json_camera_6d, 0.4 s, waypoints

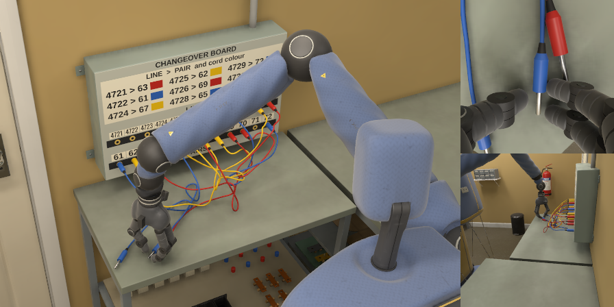R -217 265 1788, -5 80 60, 88 32 -35, 18, tips 0 -21 177, 15 19 178, -15 19 178. Base. Camera 1312, 3 -80 -60
{"arm": {"position": [-0.217, 0.265, 1.788], "rotation": [0.475, -0.509, 0.718, 0.879, 0.320, -0.355], "gripper": 0.018, "thumb": [0.000, -0.021, 0.177], "index": [0.015, 0.019, 0.178], "middle": [-0.015, 0.019, 0.178]}, "base": [0.000, 0.000, 0.000]}

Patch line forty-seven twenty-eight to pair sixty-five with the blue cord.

{"arm": {"position": [-0.207, 0.255, 1.808], "rotation": [0.504, -0.499, 0.705, 0.862, 0.343, -0.373], "gripper": 0.018, "thumb": [0.000, -0.021, 0.177], "index": [0.015, 0.019, 0.178], "middle": [-0.015, 0.020, 0.179]}, "base": [0.000, 0.000, 0.000]}
